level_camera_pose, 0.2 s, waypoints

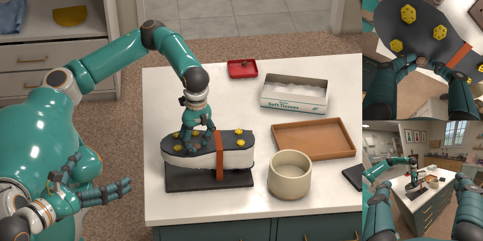R -212 914 918, 64 7 77, 77 -1 -64, 126, tips 0 -75 146, 12 74 147, -12 74 147. L 0 1201 1311, 0 100 -1, 86 0 51, 25, tips 0 22 146, 12 -20 147, -12 -20 146. Base. Camera 1364, -3 65 76, 100 4 0
R447728480564507577577499436126t500500500i500500500m500500500 L500800578500600499586500551025t500500500i500500500m500500500 B500500500

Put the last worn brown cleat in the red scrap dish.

L500800577500600499600500504025t500500499m500499500
